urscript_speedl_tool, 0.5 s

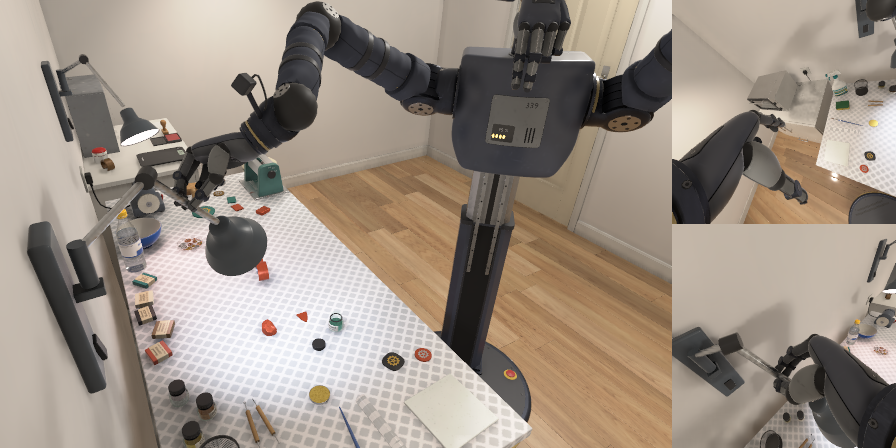R -231 329 613, -36 71 -61, -86 0 50, 6, tips 15 37 124, 24 58 125, 7 58 125, -10 42 56, -22 42 51. L 314 173 779, 0 100 0, 27 0 96, 96, tips 15 12 123, 24 -105 124, 6 -106 125, -10 -40 70, -21 -39 61. Camera 883, 0 52 86, 100 0 0

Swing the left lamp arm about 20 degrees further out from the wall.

speedl(in_tool([0.001, 0.000, -0.018, 0.00, 0.00, 0.00]), a=5) # right
rq_move(216) # right
set_thumb([-0.004, -0.045, 0.013]) # right
set_index([0.004, 0.030, 0.008]) # right
set_middle([0.004, 0.031, 0.010]) # right
set_ring([0.000, 0.000, 0.000]) # right
set_little([0.000, 0.000, 0.000]) # right
speedl(in_tool([0.022, -0.003, 0.039, -0.03, 0.08, 0.05]), a=5) # left
rq_move(86) # left
set_thumb([0.000, -0.034, 0.001]) # left
set_index([0.000, 0.030, 0.002]) # left
set_middle([0.000, 0.035, 0.000]) # left
set_ring([0.000, 0.000, -0.003]) # left
set_little([0.001, 0.001, -0.003]) # left
